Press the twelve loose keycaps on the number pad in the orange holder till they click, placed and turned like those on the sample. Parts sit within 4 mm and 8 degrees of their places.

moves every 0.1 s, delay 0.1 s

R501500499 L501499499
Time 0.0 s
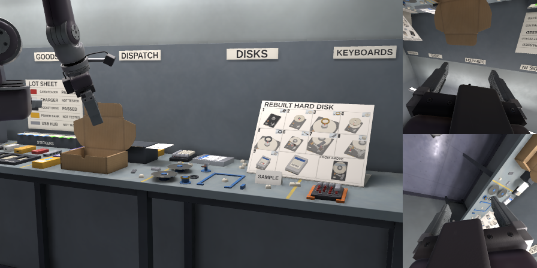C509 R430534538521590537467470590094e400415510 L347530642567506574428481567094e276472625

R504498501497502497500
R510495503492505493500e479500500
R514491507490508495500e484497503 L500500500
R519487512492511501500
R525484515494513506500
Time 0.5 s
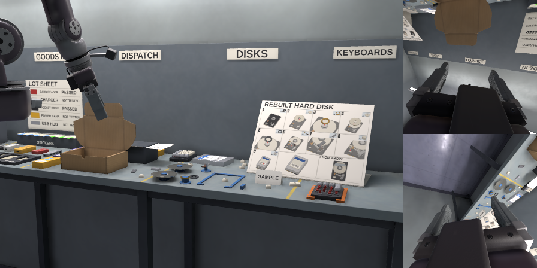C509 R434531540529592525473482595094e394415510 L346530642567506574428481567094e276472625

R525487513497511505500
R522491510499508503500
R514493506500505502500 L501499499
hold
R502498499
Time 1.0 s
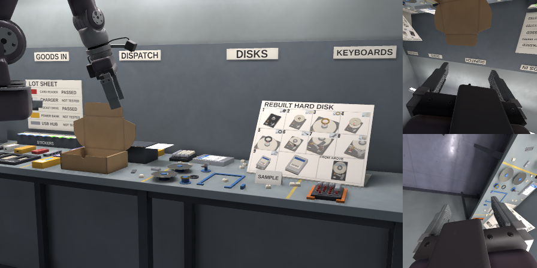C509 R444526547526595517490486598094e402410517 L347530642567507574428481567094e276472625

hold
R501499499
hold
hold
hold
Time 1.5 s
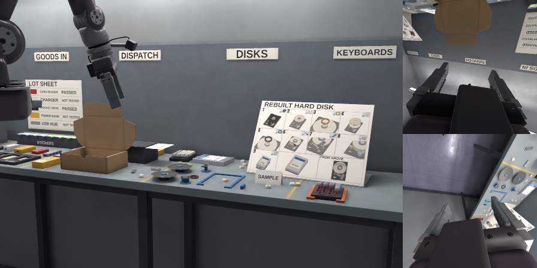C509 R444526546526595517490485598094e402410517 L347530642567507574428481567094e276472625

hold
hold
R501499497
hold
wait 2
R501500499500500500500 B501502501
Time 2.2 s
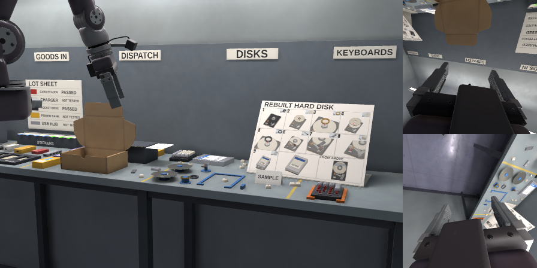C509 R444526546526595517490485598094e402410517 L347530642567506574428481567094e276472625

B504507502
B508515505
B513523507
B518531510
B522538512
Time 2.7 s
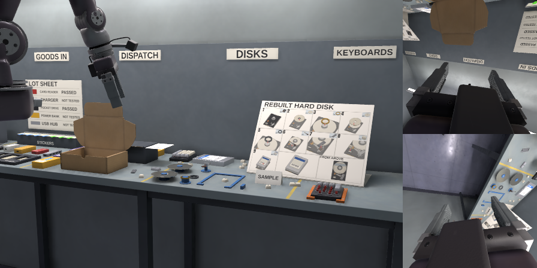C509 R443526552526595518488485598094e401410524 L345529647566506575427481566094e274472631

B525544514
B527550516
B530554518
R499499501 B532558519
B533560520
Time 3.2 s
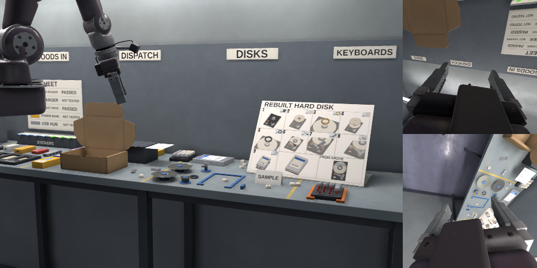C509 R439526586525595519483485597094e399410554 L335530676562506579423481562094e266472654

B534562520
B534562520
B534562520
B533559519
B531556518
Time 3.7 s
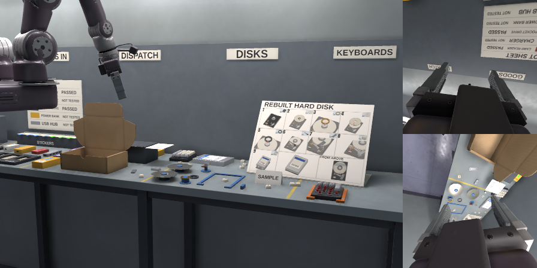C509 R430526631523595520476485596094e392410596 L320530712556507583419481556094e252472685

B529553517
B526548515
B524542513
B520535512
B516528510
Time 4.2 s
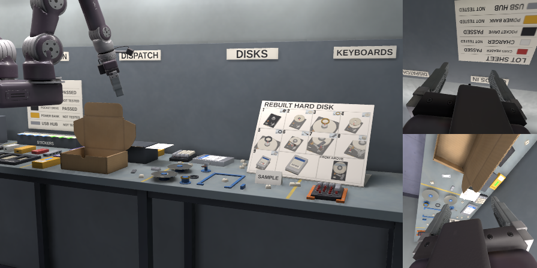C509 R420526667522595521470486594094e384410629 L305530742551507586416482551094e240472710

B511520507
B507512504
hold
hold
R501499499
